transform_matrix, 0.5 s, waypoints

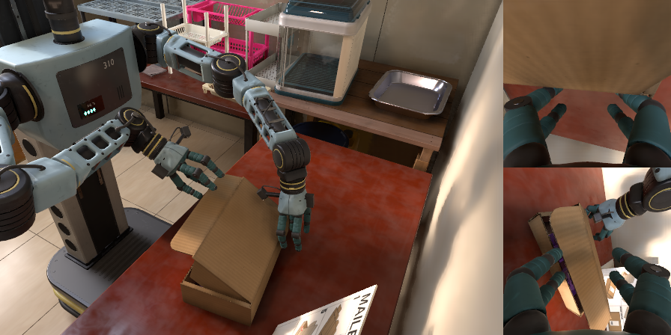R 443 -15 797, 77 24 -59, 63 -17 76, 64, tips 19 -40 131, 19 40 131, -19 40 132, -19 -40 131. L 650 60 664, 21 -14 -97, -12 98 -17, 59, tips 19 38 132, 19 -38 131, -19 -38 131, -19 38 131. Base. Camera 845 -535 1352, -38 69 -61, 87 50 2
right matrix: -0.086 0.632 0.771 0.443 0.956 -0.166 0.244 -0.015 0.282 0.757 -0.589 0.797; gripper: 0.064; thumb: 0.019 -0.040 0.131; index: 0.019 0.040 0.131; middle: -0.019 0.040 0.132; ring: -0.019 -0.040 0.131
left matrix: -0.970 -0.117 0.213 0.650 -0.150 0.978 -0.142 0.060 -0.192 -0.170 -0.967 0.664; gripper: 0.059; thumb: 0.019 0.038 0.132; index: 0.019 -0.038 0.131; middle: -0.019 -0.038 0.131; ring: -0.019 0.038 0.131
base: 0.000 0.000 0.000

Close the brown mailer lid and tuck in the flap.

right matrix: -0.081 0.622 0.779 0.453 0.957 -0.170 0.236 -0.013 0.279 0.764 -0.581 0.789; thumb: 0.019 -0.041 0.131; index: 0.019 0.039 0.131; middle: -0.019 0.039 0.131; ring: -0.019 -0.041 0.131
left matrix: -0.970 -0.117 0.213 0.650 -0.149 0.978 -0.142 0.060 -0.192 -0.170 -0.967 0.664; gripper: 0.060; thumb: 0.019 0.038 0.131
base: 0.000 -0.001 0.000
